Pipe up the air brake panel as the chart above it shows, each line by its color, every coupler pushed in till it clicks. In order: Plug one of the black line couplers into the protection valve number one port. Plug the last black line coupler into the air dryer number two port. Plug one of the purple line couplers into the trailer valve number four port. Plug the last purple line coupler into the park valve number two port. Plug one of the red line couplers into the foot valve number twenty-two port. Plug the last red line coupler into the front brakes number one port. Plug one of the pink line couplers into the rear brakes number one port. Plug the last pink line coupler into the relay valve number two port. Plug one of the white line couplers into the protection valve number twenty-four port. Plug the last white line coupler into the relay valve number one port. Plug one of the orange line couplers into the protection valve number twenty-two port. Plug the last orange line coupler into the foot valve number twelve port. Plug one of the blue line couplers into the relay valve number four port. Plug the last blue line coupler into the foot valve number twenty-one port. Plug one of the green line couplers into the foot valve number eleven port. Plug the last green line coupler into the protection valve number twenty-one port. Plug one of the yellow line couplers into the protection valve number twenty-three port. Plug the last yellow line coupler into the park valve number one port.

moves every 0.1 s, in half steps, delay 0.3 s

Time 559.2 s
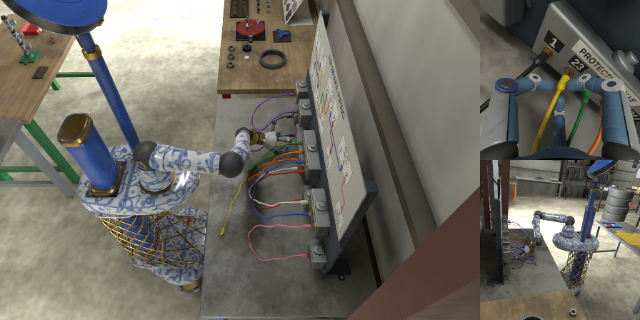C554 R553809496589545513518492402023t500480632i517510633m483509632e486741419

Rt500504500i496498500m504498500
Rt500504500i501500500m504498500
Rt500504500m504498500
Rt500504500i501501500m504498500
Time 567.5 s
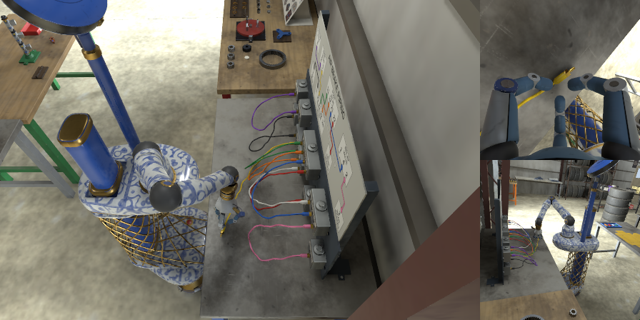C554 R475818395488592463404480482027t500479633i519511632m481511633e438712370

R493532488e496524486
R496524491499496498500t500502500i498499500m503498500
R499516494t500505500i496498501m505497500
R499516498i498498502
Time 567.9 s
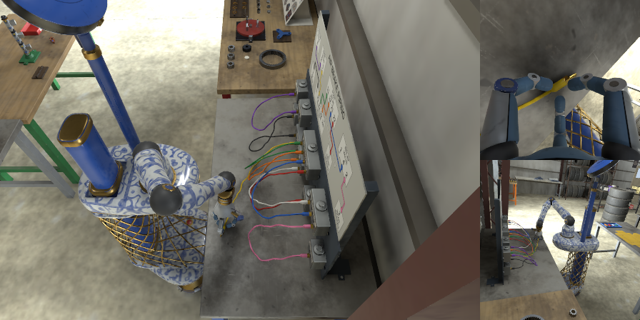C554 R474825392491592462406480474027t500479633i519511632m481511633e438717368

R499516498t500503501m504498501
R500518500t500498500
Ri495496503m499500500
Rt500499500i500499502m501498499
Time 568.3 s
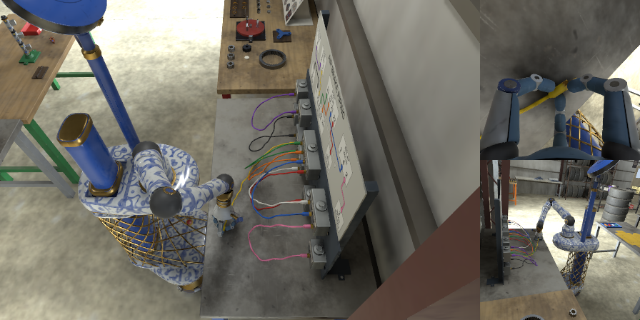C554 R473826391492592461406481473020t500484632i518511629m486508632e438717367

Rt500503499i497498501m505496497
Rt500506498i493496499m509494495
R499512498t500506498i492495499m508494495
R499510498501500502500
R500506500489500505500
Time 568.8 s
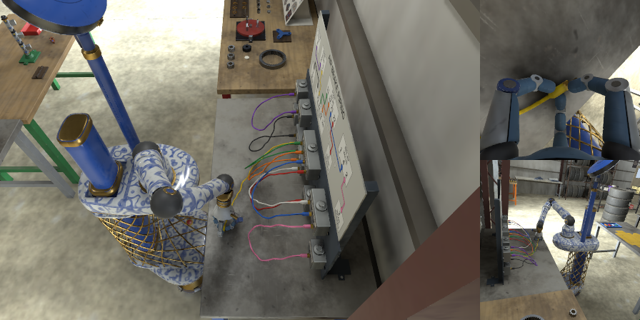C554 R474826391492592461406481473018t500485630i519511628m489508631e438718367

R500502500475500507500i494496500
R500500500466496506500
R498500501462494508500i499499501m508493493e578524544
R498500501462494508500t500506498i498499501m509491493
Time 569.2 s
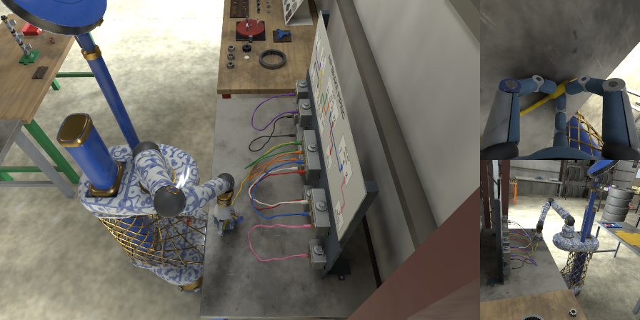C554 R474826391490588453406476475013t500486630i513508627m489508632e444718370

R500500500462494508500
R500500500462492508500
R498498501465492509500e567524563
R498486501476490506500t500505497i498500499m507490492e543494553
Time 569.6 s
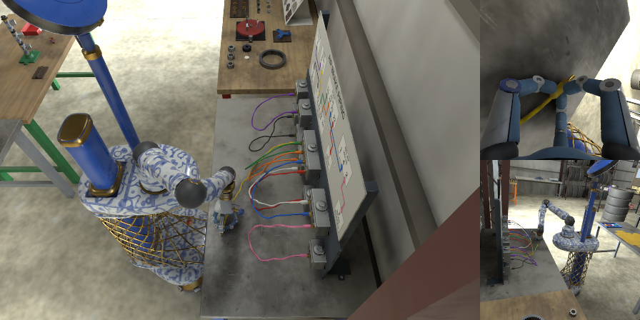C554 R474824391490572431408466479011t500486631i512507628m490509632e459722380

R500478500491488504500e514474531
R499482498t500505497i500501500m506490493
Rt500504498i502502502m505491494
R500498500
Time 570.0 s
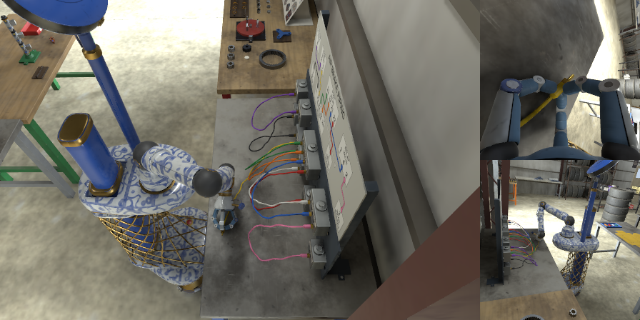C554 R474821391494559420411460478011t500486631i511507628m490508632e468722390

Rm505491494
hold
hold
R502480504500498500500t500504498i501500500m504491495
